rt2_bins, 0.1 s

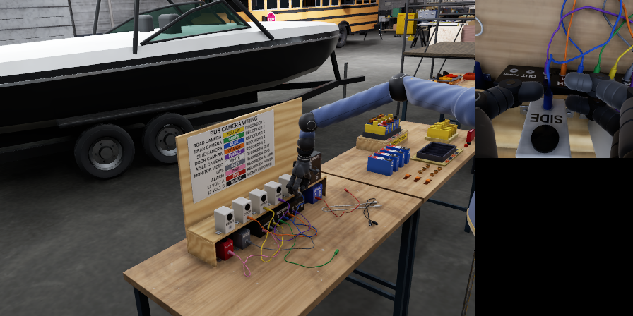R 760 -647 157, 13 -6 -99, 46 89 0, 25, tips 0 -24 159, 15 22 160, -15 26 161. Base. Camera 553 1134 1012, 26 -90 -35, -97 -26 -5

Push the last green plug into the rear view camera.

0 115 142 128 128 127 111 218 128 128 128 128 128 128 128 127 127 128 128 128
